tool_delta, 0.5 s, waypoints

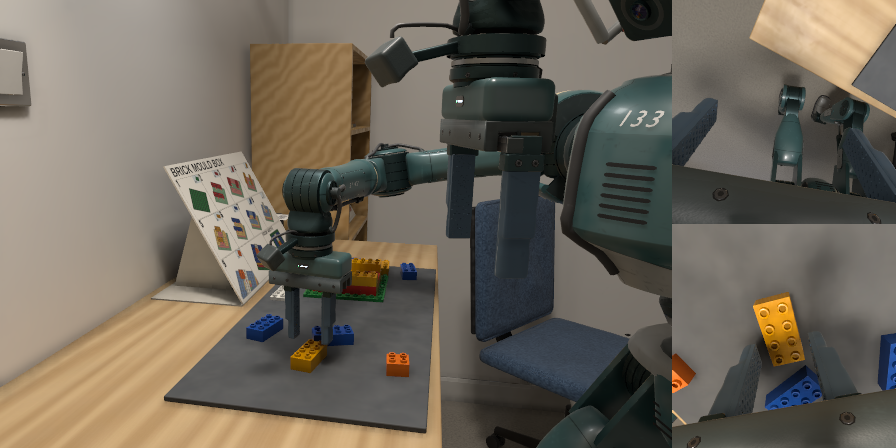R -33 315 746, 1 100 1, -93 0 38, 42. L 117 97 417, 0 100 0, -8 0 100, 110. Base. Camera 368, 0 20 98, 100 -2 0

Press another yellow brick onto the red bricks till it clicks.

R506499508500501496500 L500500500 B500500500
